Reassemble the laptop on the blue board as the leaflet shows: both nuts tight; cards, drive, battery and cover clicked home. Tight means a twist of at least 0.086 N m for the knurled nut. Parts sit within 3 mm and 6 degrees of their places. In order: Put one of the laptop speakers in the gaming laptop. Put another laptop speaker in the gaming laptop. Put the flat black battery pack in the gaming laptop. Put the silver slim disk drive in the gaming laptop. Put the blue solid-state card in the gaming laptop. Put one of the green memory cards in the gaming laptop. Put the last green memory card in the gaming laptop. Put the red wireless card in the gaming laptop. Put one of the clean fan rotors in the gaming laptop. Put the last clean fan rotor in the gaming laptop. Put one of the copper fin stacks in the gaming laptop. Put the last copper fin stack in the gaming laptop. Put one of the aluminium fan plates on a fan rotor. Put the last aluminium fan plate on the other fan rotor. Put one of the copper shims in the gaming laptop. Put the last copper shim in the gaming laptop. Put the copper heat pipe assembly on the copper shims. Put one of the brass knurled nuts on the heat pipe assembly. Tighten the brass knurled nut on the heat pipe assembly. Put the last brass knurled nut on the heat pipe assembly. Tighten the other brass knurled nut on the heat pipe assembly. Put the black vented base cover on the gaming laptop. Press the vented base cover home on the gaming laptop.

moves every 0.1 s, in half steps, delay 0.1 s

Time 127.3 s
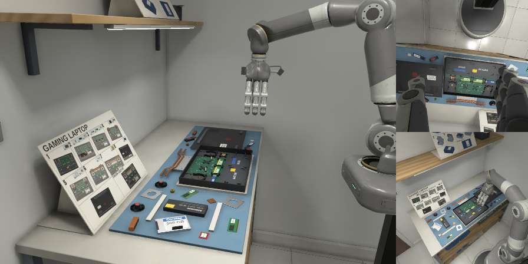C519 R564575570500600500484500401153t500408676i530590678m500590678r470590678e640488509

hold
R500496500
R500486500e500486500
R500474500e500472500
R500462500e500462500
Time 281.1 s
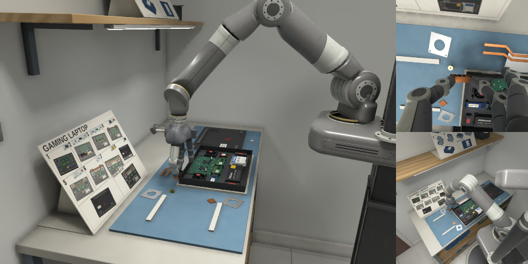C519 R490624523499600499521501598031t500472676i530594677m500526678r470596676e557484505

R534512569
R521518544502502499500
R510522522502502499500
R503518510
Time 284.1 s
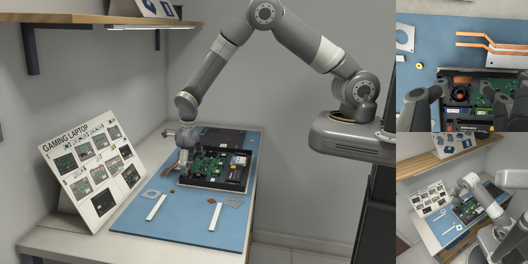C519 R495633534499600500524500597039t500468676i530621660m500530678r470622659e554488512

R500494500
R500482500
R500476500m500499500
R500480500t500501500
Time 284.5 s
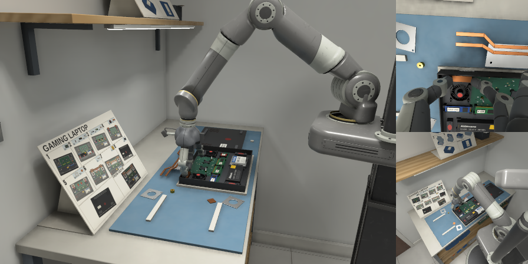C519 R495631534499600500524501597041t500467676i530625657m500531678r470625657e556486511

R500486500
R500490500
R501494502
hold
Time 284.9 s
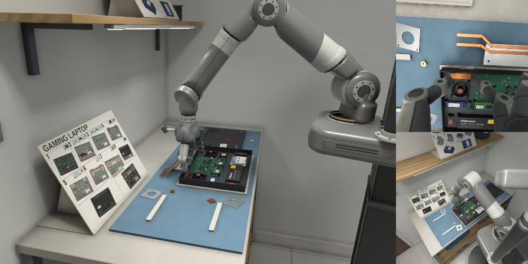C519 R495628534499600500524500597039t500468676i530625657m500530678r470625657e557484511

R500500500
hold
hold
hold
B497500503
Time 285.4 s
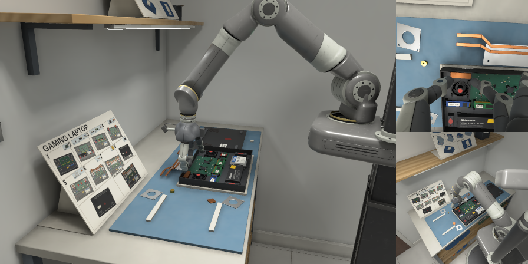C519 R495628534499600500524500597039t500468676i530625657m500530678r470625657e557484511

B488500513
B476499528
B464499543
R502496493 B454498553
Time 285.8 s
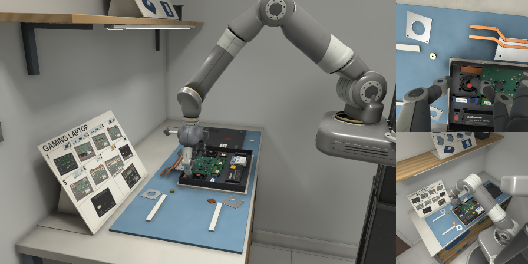C519 R502628519500600499517501599039t500468676i530625657m500530678r470625657e565484500

R501498498 B447497562
B441496569
B438496571
B437496571
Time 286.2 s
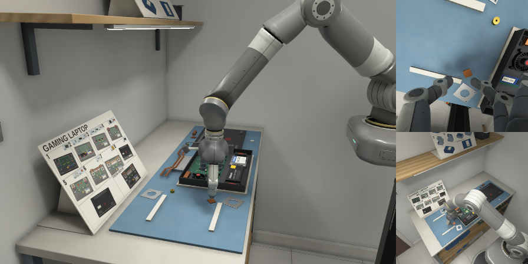C519 R525628479500600500496500600039t500468676i530625657m500530678r470625657e590484474

R501500502 B439496568
B444496563
B452497554
B462498541
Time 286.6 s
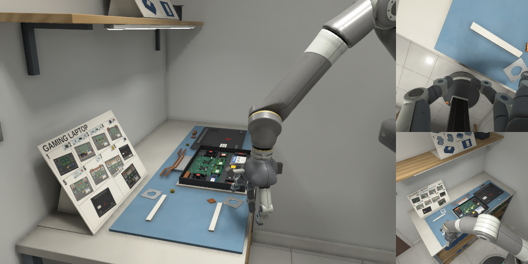C519 R555628446499600500477500597039t500468676i530625657m500530678r470625657e620484454

B473498529
R497502503 B485499516
R497502503 B495499502
R495502506 B500499492
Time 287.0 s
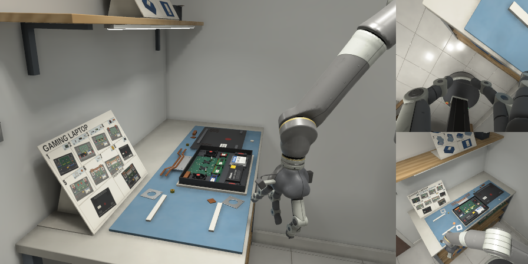C519 R565628438499600500471500596039t500468676i530625657m500530678r470625657e630484449

R497500503 B501499484
B500499475
R501498502 B500499466
B500499457
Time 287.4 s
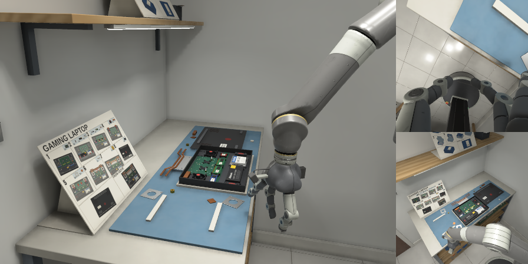C519 R562628450500600500478500598039t500468676i530625657m500530678r470625657e627484456

B500499450
B500499443
B500499437
R501500502 B500499431
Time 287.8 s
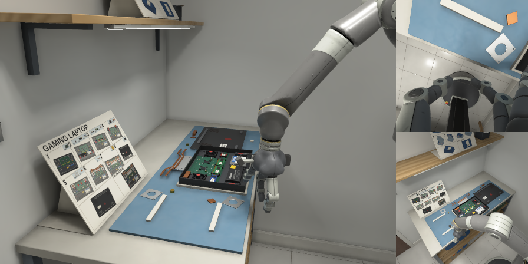C519 R557628476500600500496500600039t500468676i530625657m500530678r470625657e623484471

B500499427
R501500502 B500499424
B499499422
B499499421
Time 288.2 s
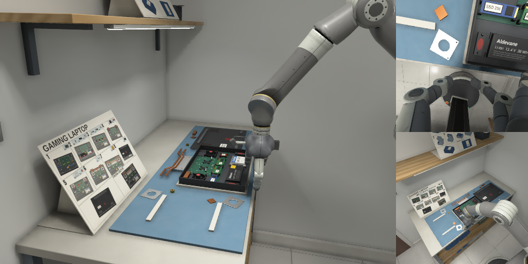C519 R559628513500600500519500598039t500468676i530625657m500530678r470625657e621484492

B500499420
B500499421
B499499423
B499499425
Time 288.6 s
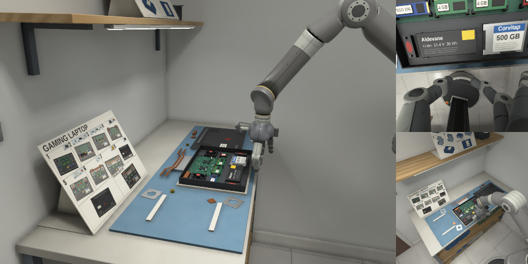C519 R570628549499600500542501591039t500468676i530625657m500530678r470625657e625484514

B499499429
B499499434
B499499440
B500499447
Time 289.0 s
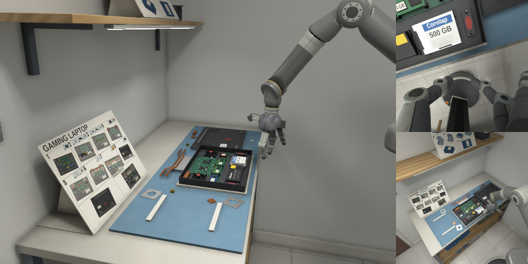C519 R585628576499600500560501580039t500468676i530625657m500530678r470625657e633484531

B500499454
B499499462
R499500498 B499499471
R499498496 B499499479
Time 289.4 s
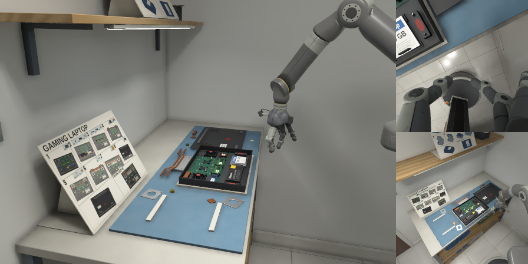C519 R598628592499600500570501572039t500468676i530625657m500530678r470625657e638484540

R498500499 B499499488
R498500499 B501499496
B508499503
B518499510
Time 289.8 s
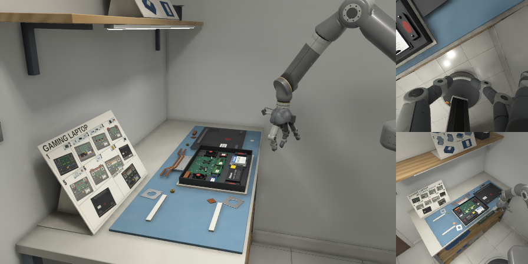C519 R599627596499600500571500570039t500468676i530625657m500530678r470625657e639484543

B529499520
B538500530
R498502499 B547501536
B554502538
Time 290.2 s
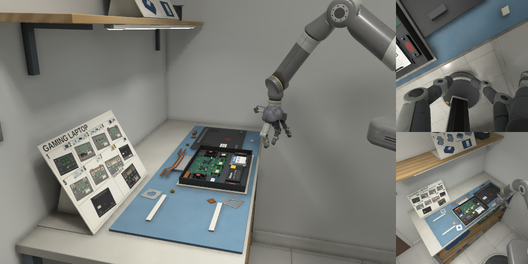C519 R587628604499600500568501573039t500468676i530625657m500530678r470625657e629484554

R498502501 B559503539
B563504539
B566504538
B567504536
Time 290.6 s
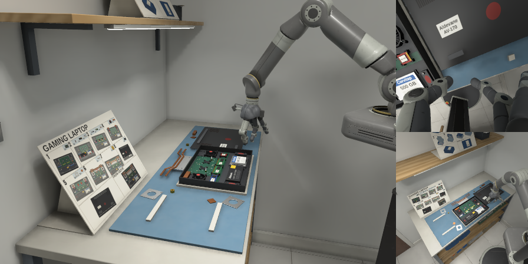C519 R561628614499600500561500579039t500468676i530625657m500530678r470625657e608484569

B565504533
B561504530
B556504527
B550504522
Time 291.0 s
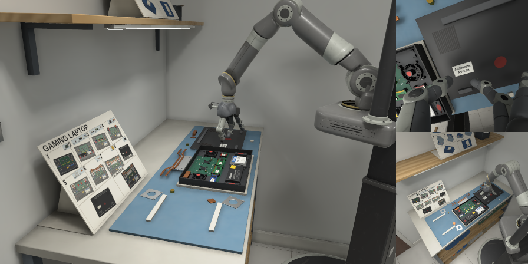C519 R535628623499600500553501585039t500468676i530625657m500530678r470625657e586484581

B542503516
R502498501 B533503510
B522502506
B511502501
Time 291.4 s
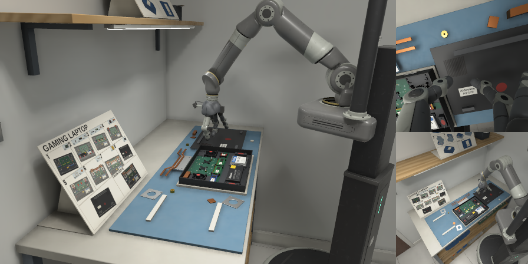C519 R520628627500600500549500587039t500468676i530625657m500530678r470625657e574484588

hold
hold
hold
hold
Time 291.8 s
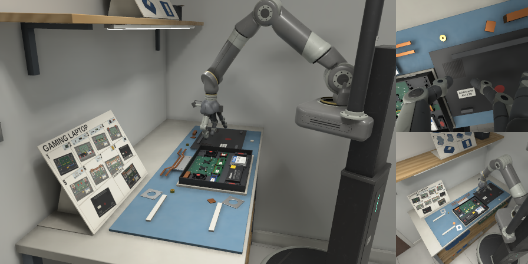C519 R521628628499600500549500587039t500468676i530625657m500530678r470625657e573484589

hold
hold
hold
hold
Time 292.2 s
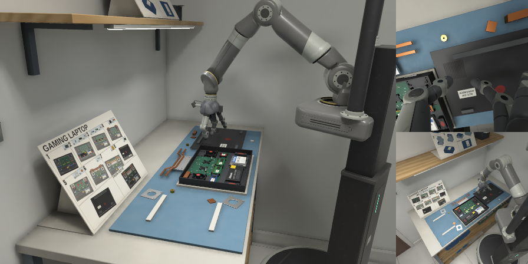C519 R520628628499600500549500587039t500468676i530625657m500530678r470625657e573484589

hold
R492492521500496500500t500499500m500501500 B500500500
R480486547500490500500
R468490578500484500500
R458498600500480500500
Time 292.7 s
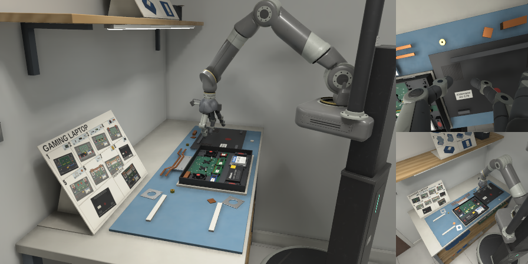C519 R517626635499600500544500590040t500467676i530625657m500530678r470625657e572488594

R454502613500478500500
R454502615500478500500
R455500611500480500500
R457502602501480502500
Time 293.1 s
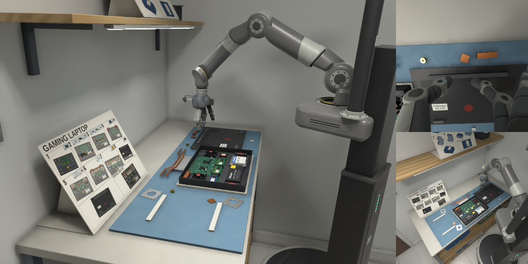C519 R508626660501600499529500596041t500467676i530625657m500531678r470625657e569503609

R468514576501484502500
R480526547501490502500
R490526522
R496520509
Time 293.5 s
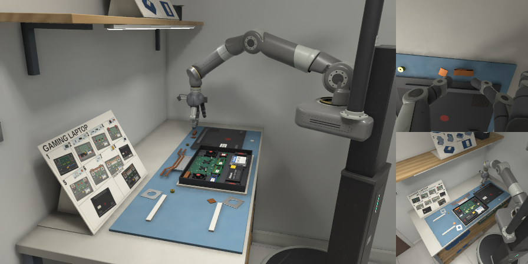C519 R502630674500600499519501598041t500467676i530625657m500531678r470625657e568517617

R499514502
R498508501
hold
R500500500
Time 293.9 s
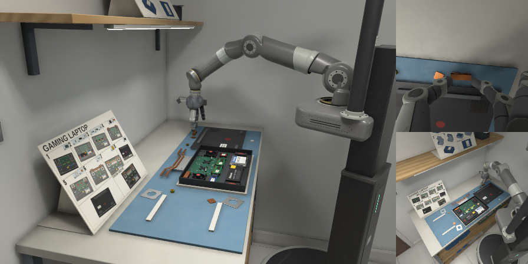C519 R502633675500600499519501598041t500467676i530625657m500531678r470625657e568518617

hold
R500500500
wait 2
R504502499
R506504498
R504514499
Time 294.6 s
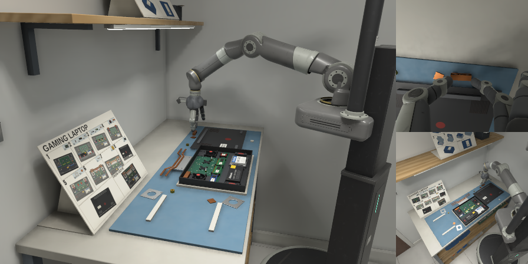C519 R502633675500600499519501598041t500467676i530625657m500531678r470625657e568518617

R500522500
R500518500
hold
hold
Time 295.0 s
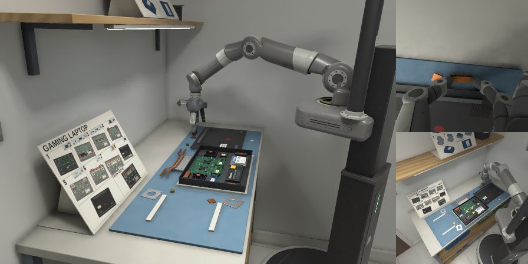C519 R502636675500600499519501598041t500467676i530625657m500531678r470625657e567520618

hold
Rt500504500m500496500
Rm500495500
Rt500505500
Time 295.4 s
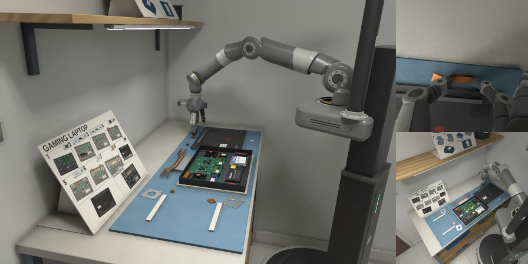C519 R502636675500600499519501598038t500468676i530625657m500530678r470625657e568520618

Rt500504500m500495500
Rt500504500m500495500
Rt500504500m500495500
Rt500503499m500495498r500499501
R499502498500500500500t500510497i500497503m500484495r500495505
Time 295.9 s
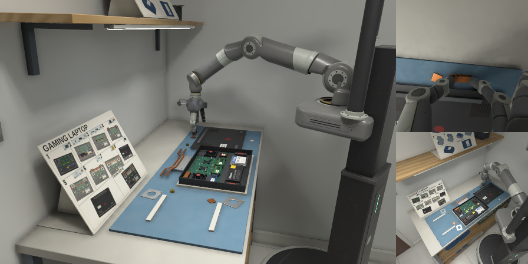C519 R502636675500600500519500598031t500472676i530625657m500526679r470625657e567520618

Rt500517494i500493506m500474490r500493506
Rt500519493i500492506m500470488r500493506
R500500500i500492506r500492506
R500488500i500492506r500492506
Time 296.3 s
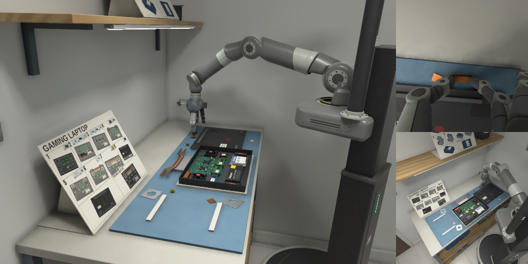C519 R502636675500600500519500598031t500472676i530616664m500526678r470616664e567520617

R500476500i500492505r500492506
R500474500i500492505r500492505
R502482501i500492505r500492505
R501488502i500492505r500493504
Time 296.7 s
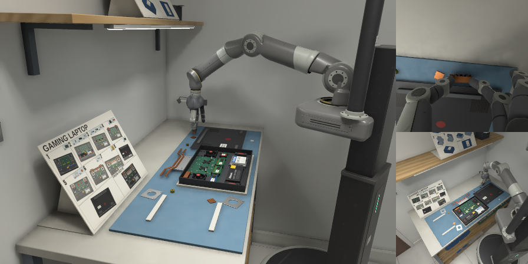C519 R502632675500600500519500598031t500472676i530607670m500526678r470607670e568516617

R500492500i500492505r500493504
Ri500492504r500494503
hold
Ri500496502r500496502
